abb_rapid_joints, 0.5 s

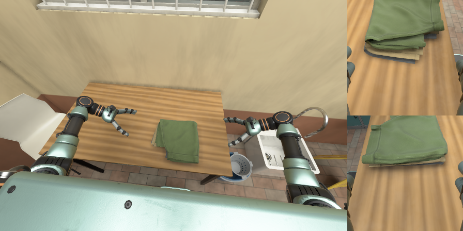R joints 12 31 78 85 -96 -3, 468 -260 201, -1 82 -58, 100 1 0, 126, tips 0 -76 145, 12 74 146, -12 74 146. L joints 12 35 74 88 -96 -6, 469 294 201, 1 -82 -57, -100 -1 0, 126, tips 0 75 145, 12 -74 146, -12 -74 146. Torso joints 870. Base. Camera 125 8 820, 56 6 -83, 10 -99 0
T_ROB_R: MoveAbsJ [11.9,30.8,77.6,84.9,-96.4,-3.1], vmax, fine, tool0;
T_ROB_R: g_MoveTo 126.1;
T_ROB_R: Set_thumb [0.0,-75.6,145.0];
T_ROB_R: Set_index [11.5,73.5,146.2];
T_ROB_R: Set_middle [-11.5,73.9,146.3];
T_ROB_L: MoveAbsJ [12.5,34.5,73.7,88.2,-96.3,-5.7], vmax, fine, tool0;
T_ROB_L: g_MoveTo 126.1;
T_ROB_L: Set_thumb [0.0,75.3,145.1];
T_ROB_L: Set_index [11.5,-74.3,146.1];
T_ROB_L: Set_middle [-11.5,-74.0,146.3];
Set_torso [870.0];
Set_base [0.0,0.0,0.0];

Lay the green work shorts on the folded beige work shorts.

Stop;
